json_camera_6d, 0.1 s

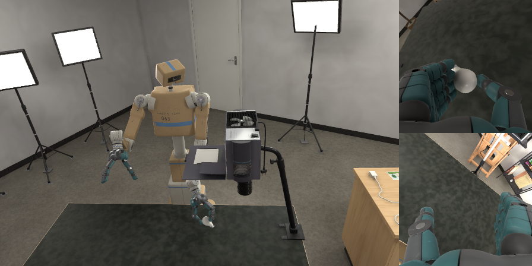R -497 276 1721, 13 96 -24, -87 0 -49, 156, tips 0 -96 181, 43 93 184, 14 93 184, -14 93 184, -43 93 184. L 43 588 1886, 35 90 -25, -91 39 13, 49, tips 0 39 179, 43 -36 183, 14 -36 183, -14 -36 183, -43 -36 183. Camera 1524, -9 -87 -48
{"right": {"position": [-0.497, 0.276, 1.721], "rotation": [0.472, -0.276, -0.837, -0.872, -0.004, -0.490], "gripper": 0.156, "thumb": [0.000, -0.096, 0.181], "index": [0.043, 0.093, 0.184], "middle": [0.014, 0.093, 0.184], "ring": [-0.014, 0.093, 0.184], "little": [-0.043, 0.093, 0.184]}, "left": {"position": [0.043, 0.588, 1.886], "rotation": [-0.216, -0.182, -0.959, -0.911, 0.392, 0.130], "gripper": 0.049, "thumb": [0.000, 0.039, 0.179], "index": [0.043, -0.036, 0.183], "middle": [0.014, -0.036, 0.183], "ring": [-0.014, -0.036, 0.183], "little": [-0.043, -0.036, 0.183]}}

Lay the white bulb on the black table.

{"right": {"position": [-0.496, 0.275, 1.721], "rotation": [0.472, -0.276, -0.837, -0.872, -0.004, -0.490], "gripper": 0.156, "thumb": [0.000, -0.096, 0.181], "index": [0.043, 0.093, 0.184], "middle": [0.014, 0.093, 0.184], "ring": [-0.014, 0.093, 0.184], "little": [-0.043, 0.093, 0.184]}, "left": {"position": [0.056, 0.604, 1.906], "rotation": [-0.227, -0.181, -0.957, -0.910, 0.389, 0.142], "gripper": 0.034, "thumb": [0.000, 0.023, 0.176], "index": [0.043, -0.028, 0.182], "middle": [0.014, -0.028, 0.181], "ring": [-0.014, -0.027, 0.181], "little": [-0.043, -0.028, 0.182]}}
